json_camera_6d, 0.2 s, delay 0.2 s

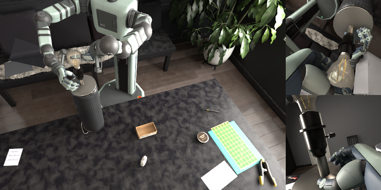R -320 -66 973, 90 36 23, -4 61 -79, 43, tips 14 15 104, 18 69 105, 4 72 105, -9 77 102. L -280 -156 833, -98 10 16, -15 6 -99, 37, tips 13 -7 105, 12 -76 105, 5 -38 55, -8 -35 49. Camera 1200, 7 -59 -81
{"right": {"position": [-0.320, -0.066, 0.973], "rotation": [0.428, -0.704, -0.566, -0.045, 0.609, -0.792], "gripper": 0.043, "thumb": [0.014, 0.015, 0.104], "index": [0.018, 0.069, 0.105], "middle": [0.004, 0.072, 0.105], "ring": [-0.009, 0.077, 0.102]}, "left": {"position": [-0.280, -0.156, 0.833], "rotation": [0.107, 0.993, 0.048, -0.152, 0.064, -0.986], "gripper": 0.037, "thumb": [0.013, -0.007, 0.105], "index": [0.012, -0.076, 0.105], "middle": [0.005, -0.038, 0.055], "ring": [-0.008, -0.035, 0.049]}}

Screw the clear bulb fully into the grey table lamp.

{"right": {"position": [-0.320, -0.064, 0.975], "rotation": [0.428, -0.701, -0.570, -0.043, 0.614, -0.788], "gripper": 0.055, "thumb": [0.012, 0.006, 0.105], "index": [0.018, 0.073, 0.105], "middle": [0.004, 0.074, 0.105], "ring": [-0.010, 0.076, 0.102]}, "left": {"position": [-0.277, -0.155, 0.832], "rotation": [0.107, 0.993, 0.048, -0.151, 0.064, -0.987], "gripper": 0.038, "thumb": [0.013, -0.006, 0.105], "index": [0.012, -0.076, 0.104], "middle": [0.005, -0.038, 0.055], "ring": [-0.008, -0.035, 0.049]}}
